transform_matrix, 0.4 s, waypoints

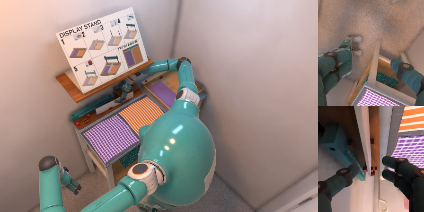R 497 -267 92, 35 57 -75, -89 45 -7, 34, tips 0 -26 145, 12 25 146, -12 25 146. L 363 343 147, -14 -6 -99, 99 -1 -14, 60, tips 0 39 146, 12 -38 146, -12 -38 146. Base. Camera -100 565 1270, 21 -60 -77, -90 -42 8
right matrix: -0.296 -0.890 0.347 0.497 -0.689 0.451 0.568 -0.267 -0.662 -0.070 -0.746 0.092; gripper: 0.034; thumb: 0.000 -0.026 0.145; index: 0.012 0.025 0.146; middle: -0.012 0.025 0.146
left matrix: 0.005 0.990 -0.141 0.363 0.998 -0.013 -0.055 0.343 -0.057 -0.140 -0.989 0.147; gripper: 0.060; thumb: 0.000 0.039 0.146; index: 0.012 -0.038 0.146; middle: -0.012 -0.038 0.146
base: 0.000 0.000 0.000

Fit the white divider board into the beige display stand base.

right matrix: -0.295 -0.888 0.352 0.506 -0.700 0.452 0.553 -0.266 -0.650 -0.083 -0.755 0.090; thumb: 0.000 -0.027 0.145
left matrix: 0.005 0.990 -0.140 0.362 0.998 -0.013 -0.056 0.342 -0.058 -0.139 -0.989 0.148; gripper: 0.061
